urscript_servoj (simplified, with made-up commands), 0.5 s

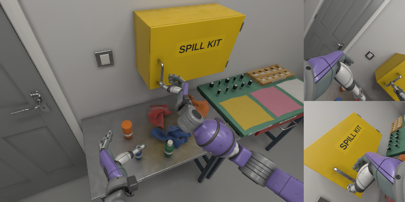R joints 89 -2 -43 70 -32 -62 149, 768 8 394, 90 44 0, 44 -90 0, 50, tips 15 15 124, 21 79 125, 4 79 125, -12 80 122. L joints 75 81 -42 131 26 -47 146, 554 249 370, 70 -67 -26, -69 -72 0, 96, tips 15 12 123, 21 -106 124, 4 -106 125, -13 -107 122. Torso joints 428. Base. Camera 268 280 824, 66 -27 -70, -36 -93 2
right: servoj([1.5461, -0.0314, -0.7433, 1.2185, -0.5632, -1.0794, 2.5948])
right: rq_move(123)
right: set_thumb([0.015, 0.015, 0.124])
right: set_index([0.021, 0.079, 0.125])
right: set_middle([0.004, 0.079, 0.125])
right: set_ring([-0.012, 0.080, 0.122])
left: servoj([1.3028, 1.4114, -0.7309, 2.2950, 0.4562, -0.8232, 2.5423])
left: rq_move(0)
left: set_thumb([0.015, 0.012, 0.123])
left: set_index([0.021, -0.106, 0.124])
left: set_middle([0.004, -0.106, 0.125])
left: set_ring([-0.013, -0.107, 0.122])
set_torso([0.428])
set_base([0.000, 0.000, 0.0000])

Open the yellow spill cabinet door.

right: servoj([1.6236, -0.0527, -0.7962, 1.0791, -0.5403, -1.0390, 2.6685])
right: rq_move(122)
right: set_thumb([0.015, 0.014, 0.124])
set_base([0.000, 0.000, 0.0001])
